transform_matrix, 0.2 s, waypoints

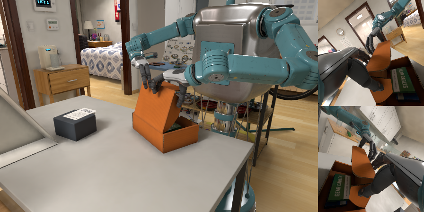R 506 -4 190, 3 43 -90, 48 79 39, 81, tips 15 -2 124, 21 94 126, 4 94 125. L 516 135 187, -3 -46 -89, -38 83 -41, 81, tips 14 3 124, 21 -94 125, 4 -94 125. Base. Camera 968 713 415, -55 -76 -34, -81 58 1
right matrix: -0.878 0.478 0.027 0.506 0.442 0.789 0.426 -0.004 0.183 0.386 -0.904 0.190; gripper: 0.081; thumb: 0.015 -0.002 0.124; index: 0.021 0.094 0.126; middle: 0.004 0.094 0.125
left matrix: -0.922 -0.385 -0.032 0.516 -0.328 0.826 -0.459 0.135 0.203 -0.413 -0.888 0.187; gripper: 0.081; thumb: 0.014 0.003 0.124; index: 0.021 -0.094 0.125; middle: 0.004 -0.094 0.125
base: 0.000 0.000 0.000

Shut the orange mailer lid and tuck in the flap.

right matrix: -0.898 0.439 0.035 0.496 0.408 0.798 0.443 -0.002 0.166 0.412 -0.896 0.182; gripper: 0.076; thumb: 0.015 0.003 0.125; index: 0.021 0.093 0.126; middle: 0.004 0.094 0.126
left matrix: -0.937 -0.348 -0.031 0.505 -0.296 0.839 -0.457 0.134 0.185 -0.419 -0.889 0.180; gripper: 0.065; thumb: 0.018 -0.003 0.125
base: 0.000 0.000 -0.001
